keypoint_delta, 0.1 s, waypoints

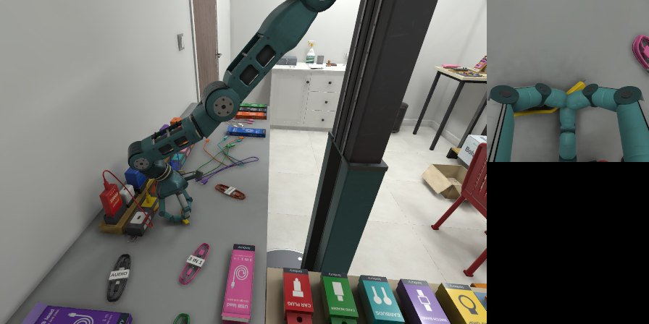R -179 576 582, 31 88 -36, -35 -24 -90, 1, tips 0 -9 137, 6 3 134, -9 5 137. Base. Camera 580, 1 53 85, 100 -1 0

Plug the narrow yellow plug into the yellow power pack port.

R501491500499498497503500505t500507495i494497496m509495493 B500500500
